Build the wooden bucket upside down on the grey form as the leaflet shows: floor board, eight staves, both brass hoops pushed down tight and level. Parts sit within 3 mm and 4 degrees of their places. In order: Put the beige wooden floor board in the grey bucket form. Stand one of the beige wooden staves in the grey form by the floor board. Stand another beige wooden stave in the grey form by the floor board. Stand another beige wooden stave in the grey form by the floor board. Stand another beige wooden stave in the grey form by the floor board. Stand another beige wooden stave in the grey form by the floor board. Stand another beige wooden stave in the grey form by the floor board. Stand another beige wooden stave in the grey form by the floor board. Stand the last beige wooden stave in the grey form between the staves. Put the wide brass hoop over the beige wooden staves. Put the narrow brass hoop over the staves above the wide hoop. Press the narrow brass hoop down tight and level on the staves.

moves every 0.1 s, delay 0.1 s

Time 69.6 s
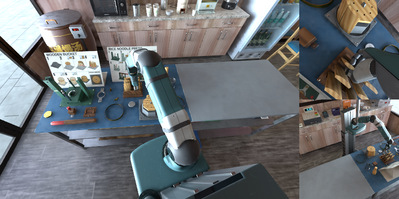C555 R473682422496580560506560420004t519557617i522574599m504577604e500573347 E481556

R501473486
R501459484
R501452485500501500500t502509494
R502447487500505500500
R503447487500512500500
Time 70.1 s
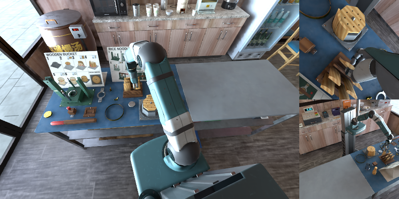C555 R473661415497579561504561421004t519557616i522575599m504577604e503557337 E481556

R505461484499525500500
R506479482499537500500
R506493481499543500500
R506498482500545500500
R507499482500545500500
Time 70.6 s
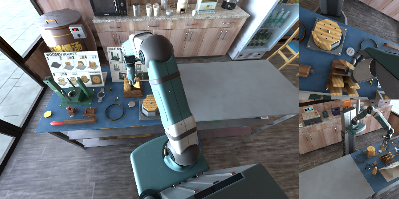C555 R477650405533580551456560434004t520557616i522575599m504577604e505550330 E481556

R508500483499545500500
R508500484499545500500
R508500485500545500500
R509500485500544500500
R510500485500544500500
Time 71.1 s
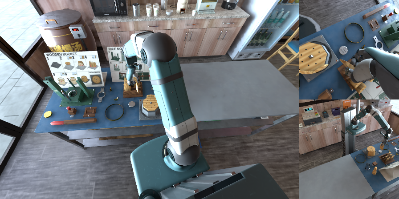C555 R483650395559580511421560486003t520557616i522575599m504577604e507547328 E481556

R511500485500545500500
R511502485500544500500
R511512486500540500500
R511523487500533500500
R509537490500520500500
